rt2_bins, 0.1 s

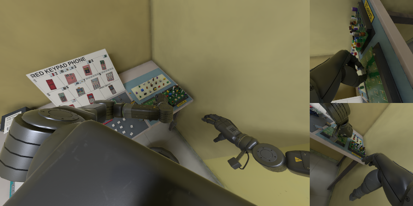R 330 -148 905, 19 23 -95, 63 72 30, 96, tips 15 -12 123, 21 106 124, 4 106 125, -13 107 122, -28 104 102. L 399 190 834, 11 70 -71, -99 15 0, 4, tips 15 -33 124, 16 -60 125, 6 -44 69, -10 -40 61, -21 -40 55. Base. Head 26 57. Camera 58 29 1424, 48 24 -85, 44 -90 -1

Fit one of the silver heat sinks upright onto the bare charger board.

0 128 128 128 128 128 128 0 128 128 128 128 128 128 128 128 128 128 128 128 128 128 128 128 129 131 128 128 128 255 128 128 128 128 128 128 128 128 128 128 128 128 128 128 128 128 128 128 128 128
